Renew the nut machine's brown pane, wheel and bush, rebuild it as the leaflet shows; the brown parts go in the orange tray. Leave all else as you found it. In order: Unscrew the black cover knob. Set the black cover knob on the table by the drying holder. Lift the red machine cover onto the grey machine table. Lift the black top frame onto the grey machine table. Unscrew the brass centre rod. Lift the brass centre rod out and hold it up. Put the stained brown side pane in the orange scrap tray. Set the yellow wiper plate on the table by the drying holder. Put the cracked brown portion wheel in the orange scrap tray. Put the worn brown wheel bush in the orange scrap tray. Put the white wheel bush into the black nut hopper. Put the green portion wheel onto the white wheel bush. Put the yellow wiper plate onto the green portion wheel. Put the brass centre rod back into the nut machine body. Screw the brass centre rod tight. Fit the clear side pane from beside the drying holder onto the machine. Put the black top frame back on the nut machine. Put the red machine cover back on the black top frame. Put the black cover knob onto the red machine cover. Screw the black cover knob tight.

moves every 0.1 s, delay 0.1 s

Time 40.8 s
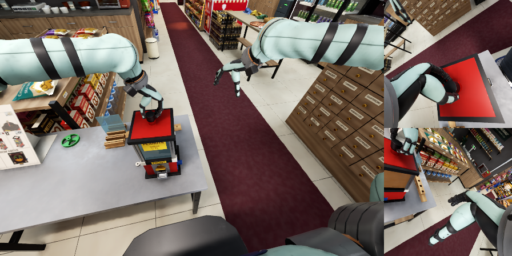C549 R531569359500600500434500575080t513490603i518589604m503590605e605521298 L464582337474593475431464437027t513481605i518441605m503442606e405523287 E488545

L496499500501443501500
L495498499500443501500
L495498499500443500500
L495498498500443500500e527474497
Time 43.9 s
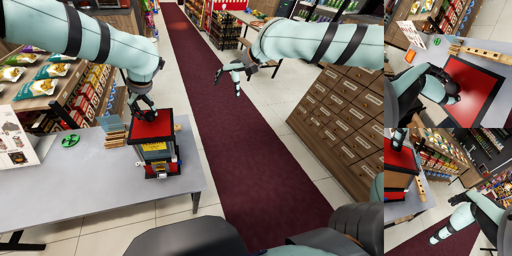C549 R531569359500600500434500575080t513490603i518589604m503590605e605521297 L463582337535593490590464476034t513485605i518438605m503439606e428499283 E488545

L501499501501555499500m501497500
L502499501500555499500
L502499500500555499500
L502498499500554499500i499499500
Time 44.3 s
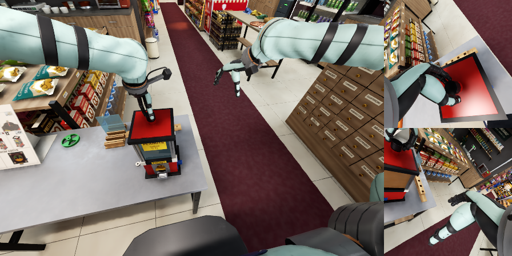C549 R531569359500600500434500575080t513490603i518589604m503590605e605521298 L464582338516593467541464416039t513487605i518436605m503434606e415507284 E488545

L502498499500555499500e483525504
L502499498500555499500
L502499497500555500500
L502499497500555500500
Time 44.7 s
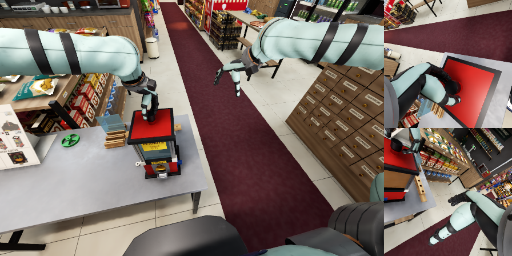C549 R531569359500600500434500575080t513490603i518589604m503590605e605521297 L464582337486593466465463414040t513487605i517435605m504434606e406517285 E488545

L502499496500555499500
L501499496500555499500
L500499496500555500500
L499499495500555500500
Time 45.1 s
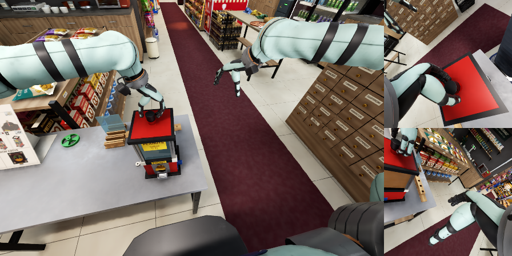C549 R531569359500600500434500575080t513490603i518589604m503590605e605521297 L464581337466593488412464469040t513487605i517435605m504434606e405529288 E488545

L499499495500555500500
L499499496500555500500
L498499496500555501500
L497499496500555501500
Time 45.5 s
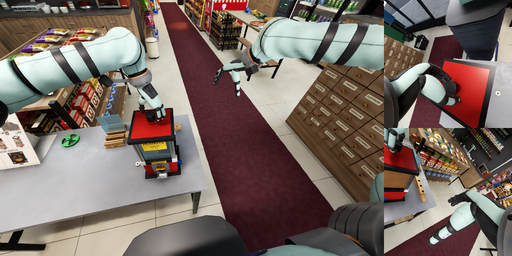C549 R531569359500600500434500575080t513490603i518589604m503590605e605521297 L464582337469594518419465546040t513487605i517435605m504434606e409536291 E488545

L497499497500555501500
L497499498500555500500
L496499498500555500500
L496498498501551501500e506499502
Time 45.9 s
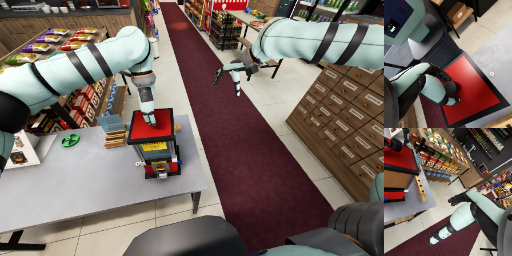C549 R531569359500600500434500575080t513490603i518589604m503590605e605521297 L464582337493594535481465592040t513487605i517435605m504434606e414539294 E488545

L498498498501531501500e504496501
L499498499500511501500
L499499499
hold
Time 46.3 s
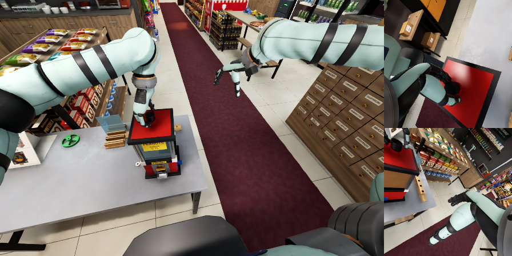C549 R531569359500600500434500575080t513490603i518589604m503590605e605521298 L464582337511593534527464589040t513487605i517435605m504434606e415539294 E488545

Lt500496499i500502500m500504499
Lt500494499i500505500m500506499
Lt500495500m500505500
Lt500496500i500505500m500504500
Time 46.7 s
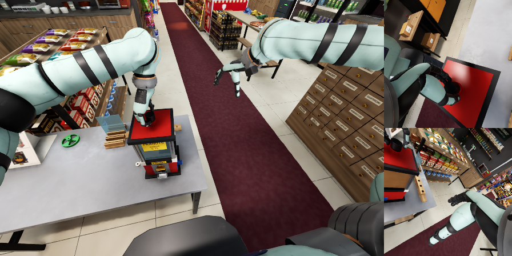C549 R531569359500600500434500575080t513490603i518589604m503590605e605521297 L464582337510594534527465590033t513484604i517438605m504439605e415539294 E488545

Lt500501500i501500500m500505500
Lt500497500i500502500m500501500
Lt500491498i500505499m500501499
Lt501485497i500508498m500503498
L499499499501496500500i500508498
L500499498501476500500i500509498m500505499
L502498498500455500500t500491498i499506499m500504499
